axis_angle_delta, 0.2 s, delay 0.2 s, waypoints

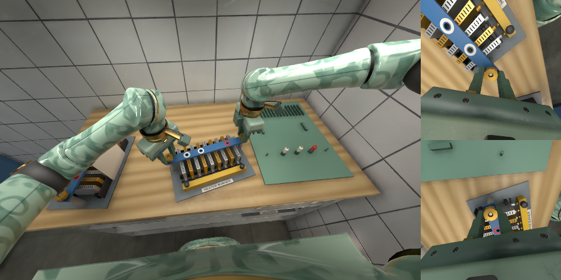R 469 -159 108, 0 1 -100, -99 -14 0, 27. L 404 110 110, 0 -1 -100, -76 65 0, 29. Base. Camera 152 -7 516, 61 -6 -79, -10 -100 0

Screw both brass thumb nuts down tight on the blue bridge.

right position: -0.1 -0.1 0.0; rotation: -0.77 0.64 -0.02 0.1; gripper: 3.7
left position: 0.0 0.0 0.1; rotation: 0.30 -0.12 0.94 0.2; gripper: 3.9
base: 0.0 0.0 0.0
